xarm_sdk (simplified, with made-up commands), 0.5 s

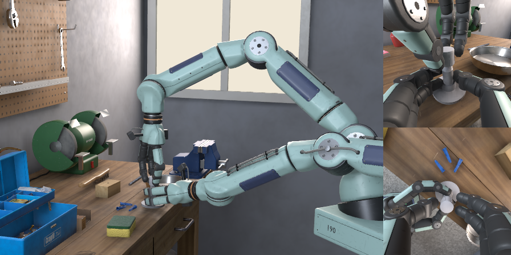R 487 -681 93, 0 0 -100, -11 -99 0, 34, tips 0 -29 176, 15 28 178, -15 28 178. L 484 -674 38, 30 -92 -26, -95 -31 0, 15, tips 0 21 176, 15 -15 177, -15 -19 177. Camera 1317 1010 573, -49 -86 -17, -87 50 2
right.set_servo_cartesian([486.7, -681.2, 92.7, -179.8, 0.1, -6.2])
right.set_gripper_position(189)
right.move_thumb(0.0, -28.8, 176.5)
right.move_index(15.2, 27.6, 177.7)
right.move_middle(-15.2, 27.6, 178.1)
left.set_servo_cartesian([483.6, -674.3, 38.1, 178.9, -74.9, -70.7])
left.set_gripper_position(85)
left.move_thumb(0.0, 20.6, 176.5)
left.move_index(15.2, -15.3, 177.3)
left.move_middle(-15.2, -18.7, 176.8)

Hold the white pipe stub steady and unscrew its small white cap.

right.set_servo_cartesian([487.9, -682.0, 93.0, -179.9, 0.1, -57.0])
right.move_thumb(0.0, -28.0, 176.4)
right.move_index(15.2, 28.0, 177.8)
right.move_middle(-15.2, 28.0, 178.1)
left.set_servo_cartesian([483.7, -674.5, 37.9, 178.7, -75.0, -70.5])
left.set_gripper_position(3)
left.move_thumb(0.0, -5.7, 164.4)
left.move_index(15.2, 5.2, 167.6)
left.move_middle(-15.2, 5.1, 166.2)
